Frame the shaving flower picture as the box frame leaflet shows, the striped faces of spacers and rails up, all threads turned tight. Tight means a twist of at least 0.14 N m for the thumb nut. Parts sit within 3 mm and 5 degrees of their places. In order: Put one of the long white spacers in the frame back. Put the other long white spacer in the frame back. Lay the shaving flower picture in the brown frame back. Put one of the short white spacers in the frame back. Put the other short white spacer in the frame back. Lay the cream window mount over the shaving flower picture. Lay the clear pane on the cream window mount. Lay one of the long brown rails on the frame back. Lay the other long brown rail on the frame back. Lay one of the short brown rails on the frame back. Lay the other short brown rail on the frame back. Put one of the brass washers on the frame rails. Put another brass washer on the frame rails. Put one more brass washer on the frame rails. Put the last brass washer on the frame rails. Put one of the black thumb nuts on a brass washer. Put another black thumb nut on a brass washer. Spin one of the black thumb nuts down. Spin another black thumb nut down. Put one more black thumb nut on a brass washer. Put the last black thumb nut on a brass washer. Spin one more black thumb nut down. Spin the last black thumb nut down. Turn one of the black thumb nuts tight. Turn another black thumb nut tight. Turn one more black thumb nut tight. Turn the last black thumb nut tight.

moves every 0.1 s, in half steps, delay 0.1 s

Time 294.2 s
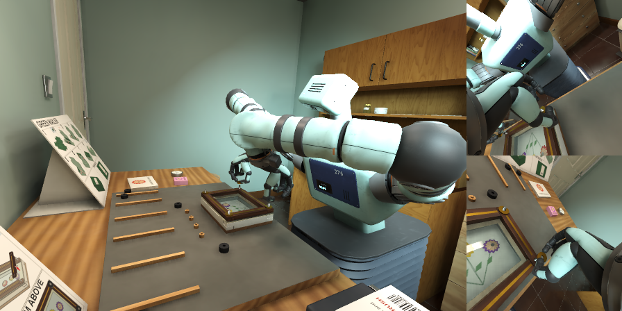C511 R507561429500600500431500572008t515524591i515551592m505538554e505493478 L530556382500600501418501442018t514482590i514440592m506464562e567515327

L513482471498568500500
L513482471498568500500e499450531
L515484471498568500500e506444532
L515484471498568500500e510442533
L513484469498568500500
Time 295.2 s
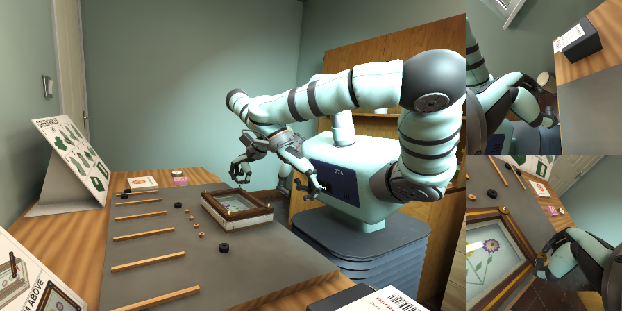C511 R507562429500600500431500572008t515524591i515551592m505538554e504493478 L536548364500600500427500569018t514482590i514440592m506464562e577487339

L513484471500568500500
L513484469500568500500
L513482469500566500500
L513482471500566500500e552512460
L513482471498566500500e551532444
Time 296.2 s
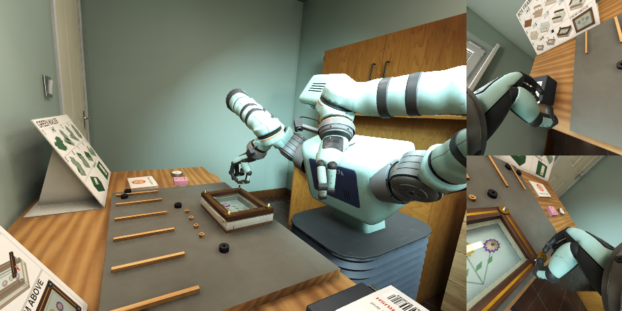C511 R507562429500600500431500572008t515524591i515551592m505538554e504493478 L542540348500600500541500591018t514482590i514440592m506464562e606494320

L513484471500566500500
L512484474500564500500
L510484476500558500500
L509486482500546500500
L506490489500532500500
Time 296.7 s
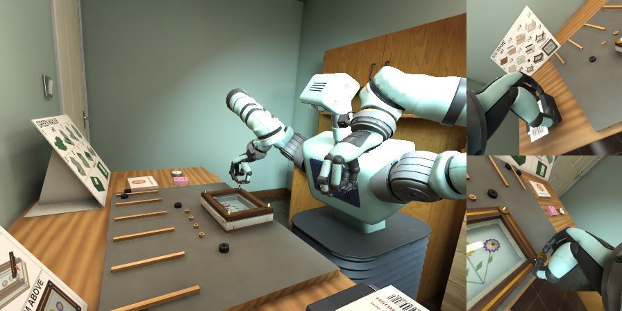C511 R508562429500600500431500572008t515524591i515551592m505538554e504493478 L545537340500600500585500552018t514482590i514440592m506464562e626508313

L503492495500516500500
hold
hold
L502498502500500500500
hold
hold
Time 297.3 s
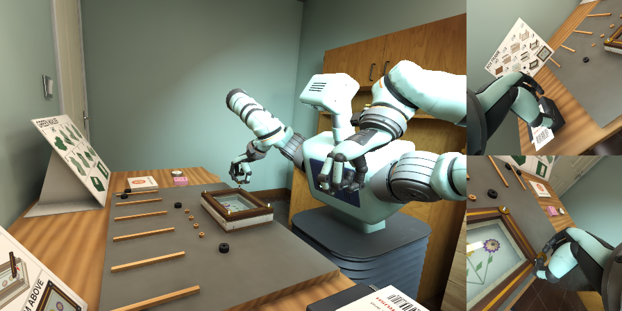C511 R507562429500600500431500572008t515524591i515551592m505538554e504493478 L546536338500600500591500542018t514482590i514440592m506464562e631511313

R501500504 L501496504
R501504504
R501506504
R501504504
hold
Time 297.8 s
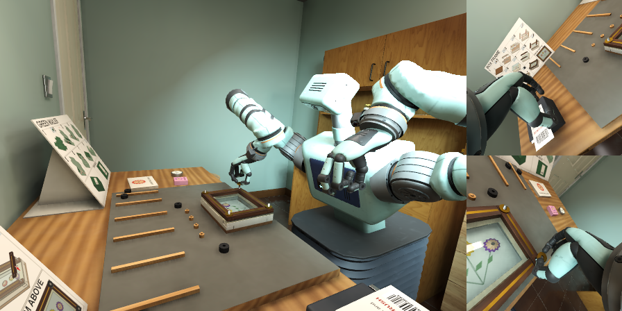C511 R507563429500600500431500572008t515524591i515551592m505538554e504493478 L546536338500600500590500543018t514482590i514440592m506464562e630510313

hold
R500498502
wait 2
R501500504
R501500504500500502500
R500500502
R500500502
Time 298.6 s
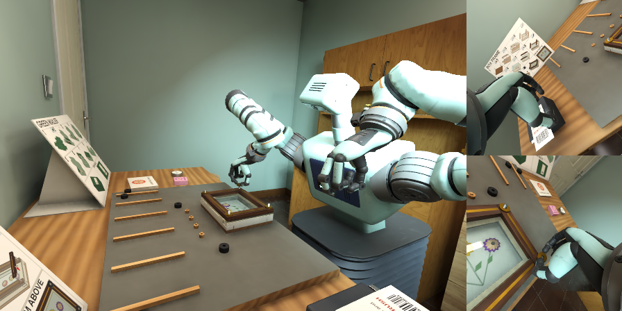C511 R507564429500600500431500572008t515524591i515551592m505538554e504494477 L546536338500600500590500543018t514482590i514440592m506464562e630510313

hold
hold
R503498504
R503500504
R502500502
hold
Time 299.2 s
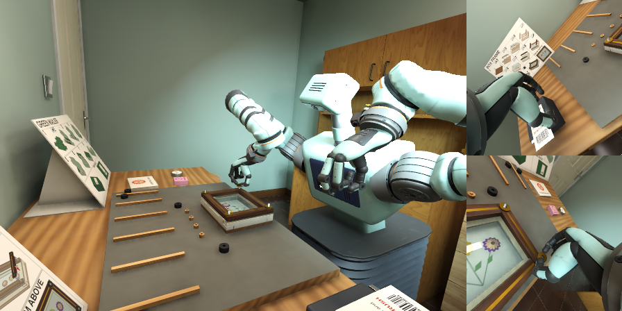C511 R507564429499600500431499572008t515524591i515551592m505538554e504494477 L546536338500600500590500543018t514482590i514440592m506464562e630510313

R500498502
R500500502
hold
hold
hold
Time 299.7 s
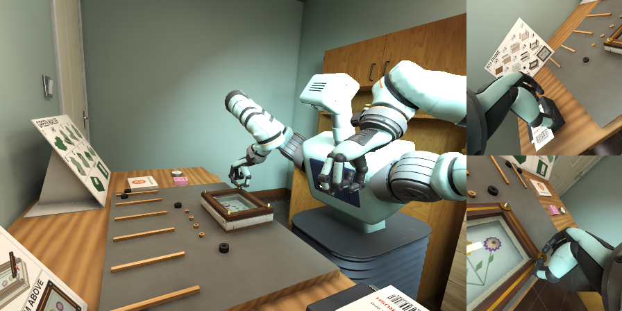C511 R507565429499600500431499572008t515524591i515551592m505538554e503494477 L546536338500600500590500543018t514482590i514440592m506464562e630510313

R501500504
R503502504
R502504502
R502504502t501503499i500497499
Rt500501500i500499500
Rt500499500i500501500
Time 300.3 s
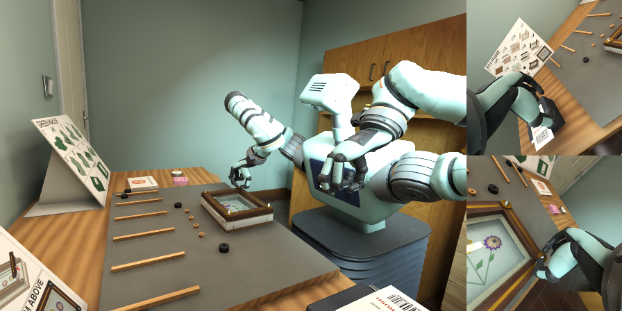C511 R507566429499600500431499572008t515524591i515551592m505538554e503495477 L546536338500600500590500543018t514482590i514440592m506464562e630510313

R500498502t499498500i500502500
Rt500497500i500503500
Rt499494500i499508500m500499503
R500496502i499508500m500499506
R501488504m500499506
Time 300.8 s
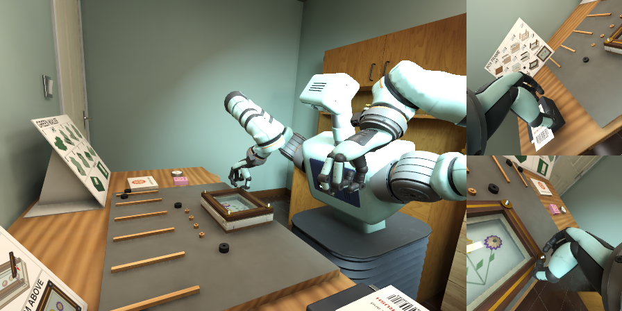C511 R507566429499600500431499572013t515521591i515555592m505537555e503495476 L546536338500600500590500543018t514482590i514440592m506464562e630510313

R503480504m500500505
R502470502
R500462502m500500502
R500454502
R501448504
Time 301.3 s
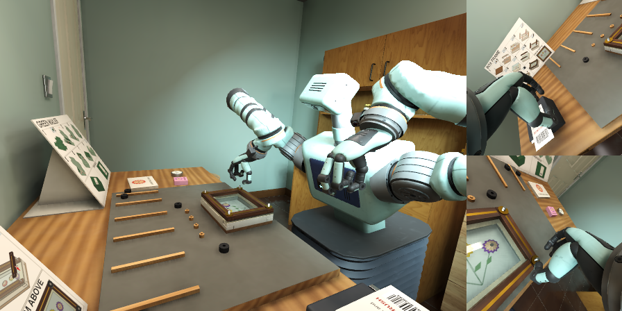C511 R507560429499600500431500572019t514518591i514561592m505537562e505492478 L546536338500600500590500543018t514482590i514440592m506464562e630510313

R503452504
R502462502
R500478502
hold
hold
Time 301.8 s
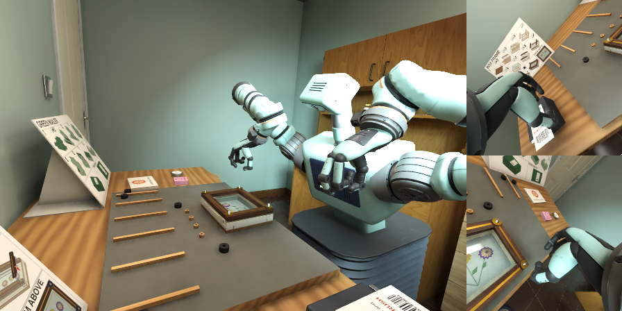C511 R507550429500600500431500572019t514518591i514561592m505536562e510486481 L546536338500600500590500543018t514482590i514440592m506464562e630510313

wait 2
Lt500500501i500499501m500500501
Lt500504507i500493508m499499510
Lt501514513i501482513m498491527
Lt499524512i503476511m499466540
Lt500524507i505480505m500449533
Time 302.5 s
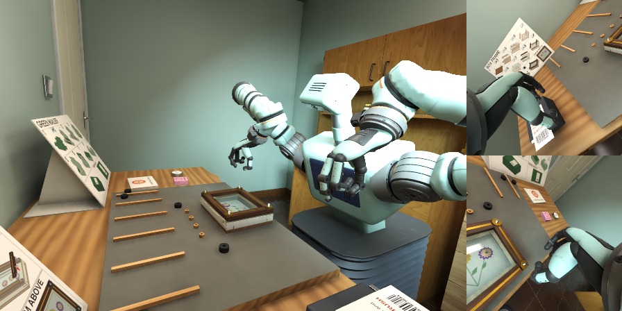C511 R507550429500600500431499572019t514518591i514561592m505536562e510486481 L546536338500600500590500543043t514494603i514422605m504456588e630510313

Lt499515501i505490500m501460517
Lt499507499i504496499m502474503
Lm501489499
hold
hold
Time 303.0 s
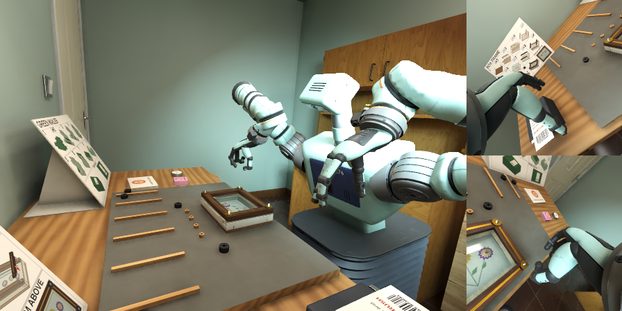C511 R507550429500600500431499572019t514518591i514561592m505536562e510486481 L546536338500600500590500543081t513510603i520411604m505412605e630510313

Rt500498504i500504505m500500505
Rt500490511i501513512m499502520
Rt501479513i503522513m499521537
Rt501476509i504521508m500549537
Rt499482503i505514501m501551523
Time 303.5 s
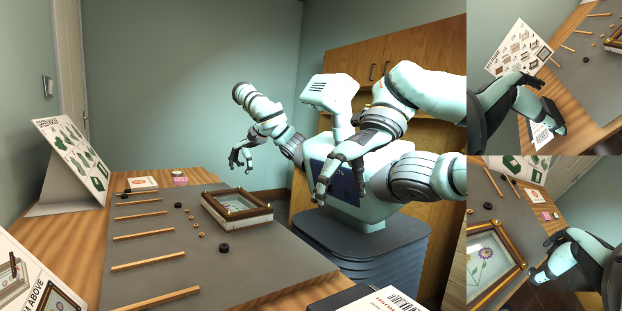C511 R507550429500600500431499572045t515504603i515579605m504544591e510486481 L546536338500600500590500543081t513510603i520411604m505410605e630510313

Rt498491499i504506499m501530507
Rt498496499m501515500
hold
hold
B502494500
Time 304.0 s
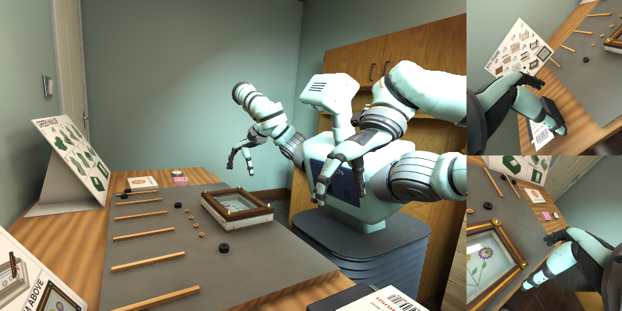C511 R507550429500600500431500572081t513490603i520589604m505589606e510486481 L546536338500600500590500543081t513510603i520411604m505410605e630510313

B508482500
B514469500
B517461500
B516461499
B512471499
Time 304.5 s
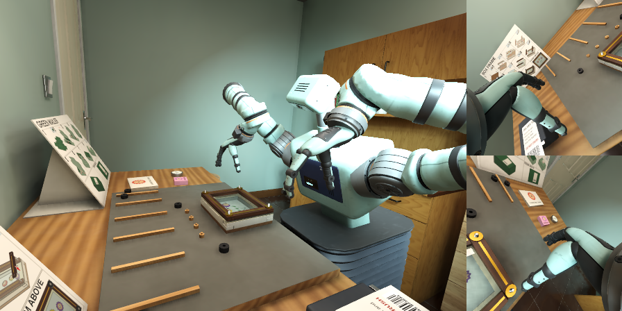C511 R493551442500600500431500573081t513490603i520589604m506589606e496486494 L531536351501600500591500542081t513510603i520411604m505410605e616510324

B506486500
hold
hold
hold
hold
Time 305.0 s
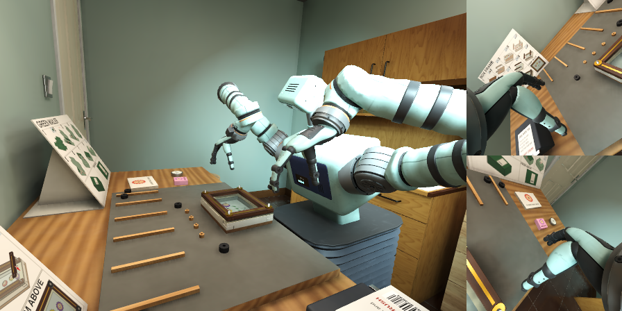C511 R492549443499600501431499572081t513490603i520589604m506589606e494485495 L531536352499600500590500543081t513510603i520411604m505410605e615511327

hold
hold
hold
R491500497500494500500t500501500i500499500m500499499 L498502502500494500500t500499500i500502500m500502500
R475504496500488500500t500507501i500493501m500493499 L490510504500486500500t500493501i500507501m500508500
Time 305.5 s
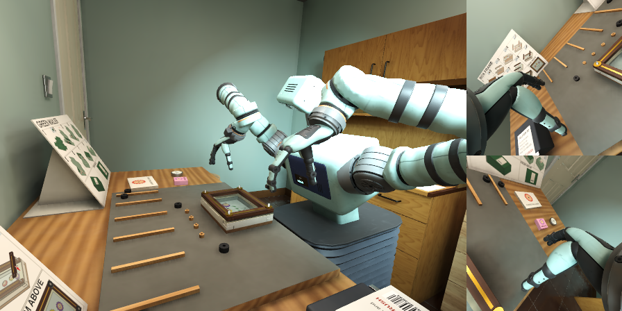C511 R491550444499600500431499572081t513490603i520589604m506589606e494486496 L529536353500600500590500543081t513510603i520411604m505410605e614510327

R460508495500480500500t500512501i500488501m500488500 L483514507500482500500t500488501i500512501m500513500
R450510491500474500500t500515501i500487500m500488500 L477518508500478500500t500485501i500514501m500513501
R439512486498468500500t500513500i500489500m500488500 L475522508498470500500t500487500i500512500m500512500
R428514484498462500500t500512500i500489500m500488500 L473526509498466500500t500488500i500511500m500512500
R420516484498458502500t500513500i500488500m500488500 L469530509500464500500t500488500i500511500m500512500
